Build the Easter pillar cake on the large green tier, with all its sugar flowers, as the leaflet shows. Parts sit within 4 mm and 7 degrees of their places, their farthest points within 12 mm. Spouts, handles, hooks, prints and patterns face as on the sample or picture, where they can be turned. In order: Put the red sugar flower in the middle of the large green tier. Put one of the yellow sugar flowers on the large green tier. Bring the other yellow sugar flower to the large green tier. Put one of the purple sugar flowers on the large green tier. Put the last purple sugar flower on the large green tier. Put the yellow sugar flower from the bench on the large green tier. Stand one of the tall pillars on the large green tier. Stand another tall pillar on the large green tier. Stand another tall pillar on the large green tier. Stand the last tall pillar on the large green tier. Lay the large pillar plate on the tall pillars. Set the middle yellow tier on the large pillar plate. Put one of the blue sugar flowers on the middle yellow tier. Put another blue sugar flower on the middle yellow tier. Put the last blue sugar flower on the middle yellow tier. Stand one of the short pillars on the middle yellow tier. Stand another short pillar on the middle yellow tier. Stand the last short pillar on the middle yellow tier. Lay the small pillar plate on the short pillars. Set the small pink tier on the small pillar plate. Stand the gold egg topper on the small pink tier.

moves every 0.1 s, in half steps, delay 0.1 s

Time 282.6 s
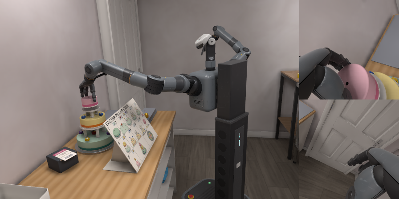C517 R631559783500600500410500543071t517487622i529604624m506543575r487540566e682558706 L401591582497600501572503431090t517506624i529399625m506400625r486457557e500568539

L500506500
L500514500
L500518500
L500516500
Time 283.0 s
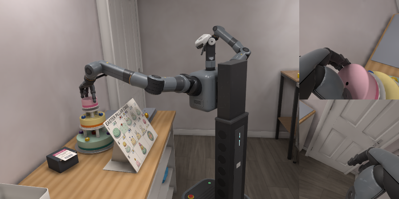C517 R631559783500600500410500543071t517487622i529604624m506543575r487540566e682558706 L401593582497600501572503431090t517506624i529399625m506400625r486457557e501568539

L502510500
hold
hold
hold
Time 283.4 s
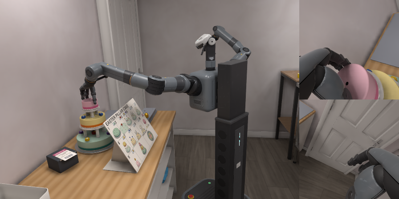C517 R632559783500600500410500543071t517487622i529604624m506543575r487540566e682558706 L401595582496600501572504431090t517506624i529399625m506400625r486457557e501568538

L498500500t501491502i500507502m500505500
L498496500t500497501i500502501m500502500
Lt500501500i500499500m500499500
Lm500498500
Lt501500500i500499500m500497500
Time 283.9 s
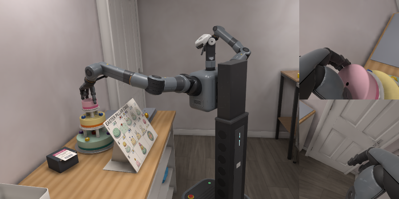C517 R631559784500600500410500543071t517487622i529604624m506543575r487540566e682558706 L401594582497600501572503431093t517509623i529398625m506400625r486457557e501568539

L500496500t500501500i500498499m500497500
L500480500t500504499i500497499m500496500r500501501
L502462502t500504499i500496499r500501505
L510456508m500497499r500503507
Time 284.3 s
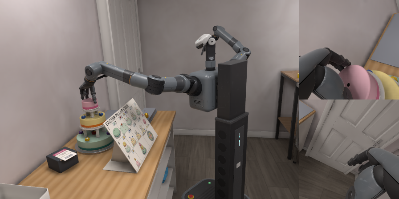C517 R631559783500600500410500543071t517487622i529604624m506543575r487540566e682558706 L401593582497600501572503431096t517511623i529398625m506396625r486457557e501568539

L518462516500502500500t500498501i500503501m500501499r500502509
L522480520500508500500t500491502i499509501m500507500
L526498524498518500500t500487502i499511501m500512500
L537514537498524500500i499510500m500512500
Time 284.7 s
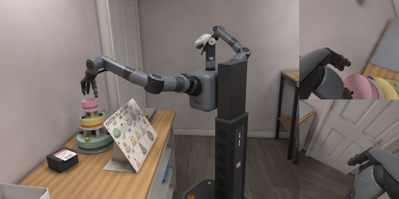C517 R632559784500600500410500543071t517487622i529604624m506543575r487540566e682558706 L404585585497600501570503429096t517510623i529399625m506396625r487460566e500567539

L551524551500530500500t500489500i499509499m500511500
L569530563500536500500t500490500i499509500m500512500e516524482
L581534573500540500500t500490500i499510500m500512500
L585536579500542500500t500489500i499510500m500512500
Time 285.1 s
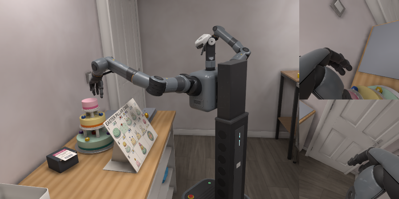C517 R631559783500600500410500543071t517487622i529604624m506543575r487540566e682558706 L415590596496600501553503415067t517496624i527413625m506411625r487460567e503570537

L585540581500542500500t500491500i500504500m500505500
L585540581502544500500t500498500i500504500m500504500
L585538579502544500500t500498500e496508502
L585538579500542500500t500501500i500501500e492502506
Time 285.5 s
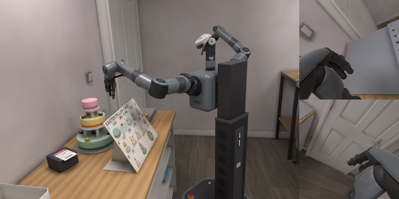C517 R632559784500600500410500543071t517487622i529604624m506543575r487540566e682558706 L434598614495600502523503403048t517486624i527420625m506421625r487460567e505572534

L585538581500542500500t500494499i500503499m500504499r500500498e486494512
L585540581500544500500t500500499i500501500m500501500r500500499e480488518
L585538581500544500500t500495499i500503499m500502499e474484524
L583538579500544500500t500501500i500499500m500498500r500500501e469478529
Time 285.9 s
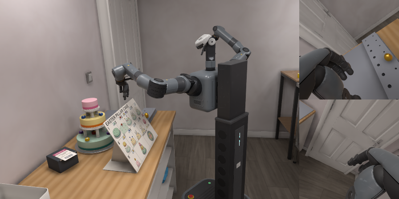C517 R632559783500600500410500543071t517487622i529604624m506543575r487540566e682558706 L453606631496600503491502400042t517483623i526424625m506425624r487460566e503572537

L579536575500544500500
L565532561500544500500
L549530547500542500500
L539532539502530500500
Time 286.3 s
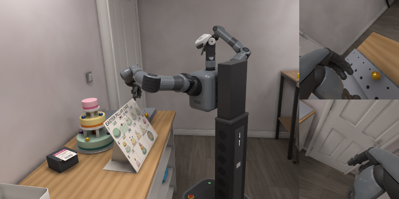C517 R632559784500600500410500543071t517487622i529604624m506543575r487540566e682558706 L470614647496600503458501409044t517484623i526423625m506423624r487460567e495566545

L539538537502518500500
L537548533
L532554529
L522554518
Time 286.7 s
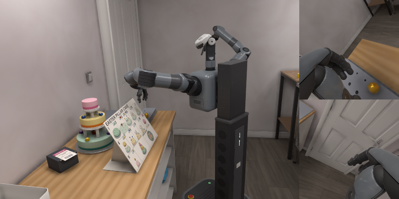C517 R632559783500600500410500543071t517487622i529604624m506543575r487540566e682558706 L478623655496600504444502417044t517484623i526423625m506423624r487460567e491561552

L510546510500500500500
L504526504
hold
hold
